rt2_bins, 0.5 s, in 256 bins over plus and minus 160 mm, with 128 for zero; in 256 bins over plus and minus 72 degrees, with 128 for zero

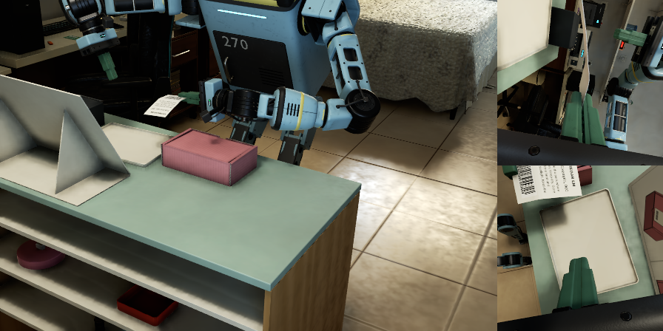R 532 -197 201, 0 44 -90, 100 1 0, 0. L 447 -14 151, -2 -99 -12, -1 -12 99, 0. Base. Camera 1740 933 726, -78 -44 -44, -51 86 3

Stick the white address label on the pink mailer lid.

0 136 220 98 128 128 128 255 138 219 117 128 128 127 255 128 128 128
